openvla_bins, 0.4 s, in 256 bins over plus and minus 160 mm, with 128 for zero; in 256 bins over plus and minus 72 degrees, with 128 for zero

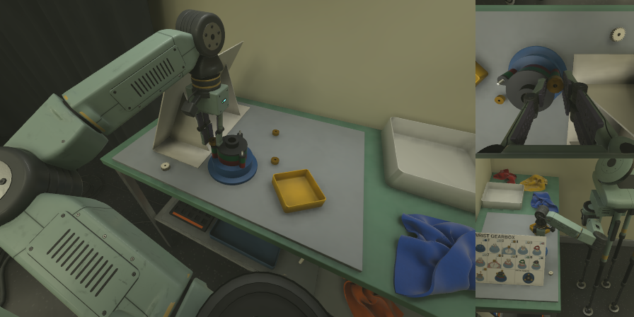R -69 -59 521, 0 71 71, -90 -31 32, 25. Base. Head 18 45. Camera 458, 0 -71 -71

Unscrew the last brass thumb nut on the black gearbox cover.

128 127 128 128 67 68 44 128 128 128 128 128
